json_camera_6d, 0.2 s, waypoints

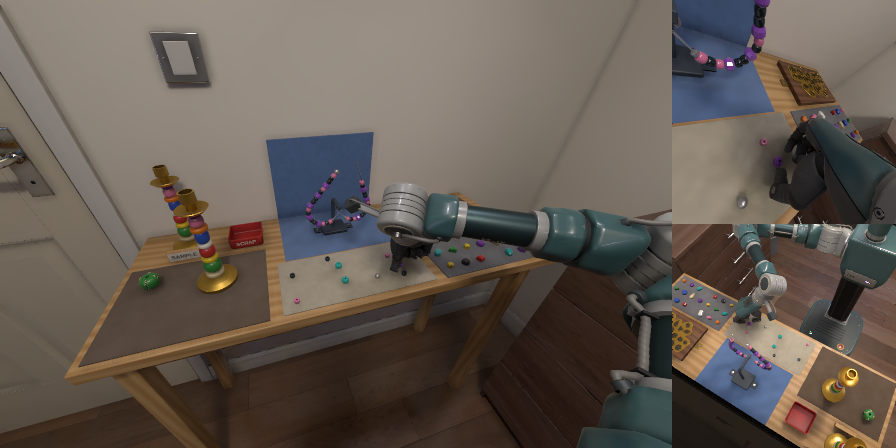R 152 91 567, 1 84 55, 56 -46 69, 14, tips 18 26 106, 17 67 108, 7 43 74, -10 40 66, -22 39 59. Base. Head -18 33. Camera 401, 0 -83 -55
{"arm": {"position": [0.152, 0.091, 0.567], "rotation": [-0.827, -0.300, 0.476, 0.562, -0.457, 0.689], "gripper": 0.014, "thumb": [0.018, 0.026, 0.106], "index": [0.017, 0.067, 0.108], "middle": [0.007, 0.043, 0.074], "ring": [-0.010, 0.040, 0.066], "little": [-0.022, 0.039, 0.059]}, "base": [0.000, 0.000, 0.000], "head": [-0.308, 0.583]}

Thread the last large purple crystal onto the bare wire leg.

{"arm": {"position": [0.151, 0.101, 0.574], "rotation": [-0.827, -0.301, 0.476, 0.563, -0.457, 0.689], "gripper": 0.014, "thumb": [0.018, 0.027, 0.106], "index": [0.017, 0.067, 0.108], "middle": [0.007, 0.043, 0.074], "ring": [-0.010, 0.040, 0.066], "little": [-0.021, 0.039, 0.059]}, "base": [0.000, 0.000, 0.000], "head": [-0.309, 0.583]}
